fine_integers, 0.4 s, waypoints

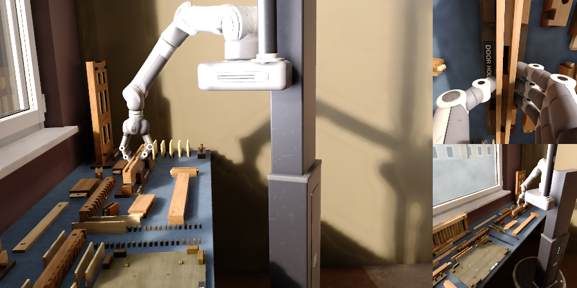R 654 -216 97, 5 2 -100, 91 41 5, 24, tips 0 -24 175, 30 23 178, 0 23 178, -30 23 178. Base. Camera -411 1313 529, 40 -89 -21, -92 -40 -4
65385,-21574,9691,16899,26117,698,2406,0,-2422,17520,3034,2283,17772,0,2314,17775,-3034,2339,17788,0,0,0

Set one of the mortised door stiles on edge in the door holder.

65399,-21619,7960,16898,26092,703,937,0,-336,16647,3034,1035,17376,0,1043,17377,-3034,1052,17379,49,0,-7
